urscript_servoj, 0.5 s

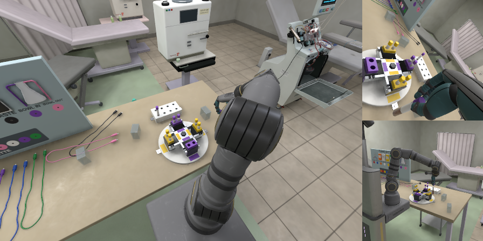R joints 43 4 -17 107 40 73 -103, 326 -243 212, 0 0 -100, 87 49 0, 8, tips 13 28 104, 18 47 105, 3 50 105. Torso joints 551. Base. Camera 9 122 672, 58 -30 -76, -46 -89 0
servoj([0.7490, 0.0733, -0.3029, 1.8759, 0.7042, 1.2687, -1.8041])
rq_move(229)
set_thumb([0.013, 0.028, 0.104])
set_index([0.018, 0.047, 0.105])
set_middle([0.003, 0.050, 0.105])
set_torso([0.551])
set_base([0.000, 0.000, 0.0000])

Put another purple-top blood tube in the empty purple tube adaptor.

servoj([0.7492, 0.0755, -0.3031, 1.8739, 0.7046, 1.2690, -1.8043])
rq_move(255)
set_thumb([0.014, 0.035, 0.102])
set_index([0.018, 0.042, 0.104])
set_middle([0.003, 0.047, 0.104])
set_base([-0.012, 0.121, -0.0119])
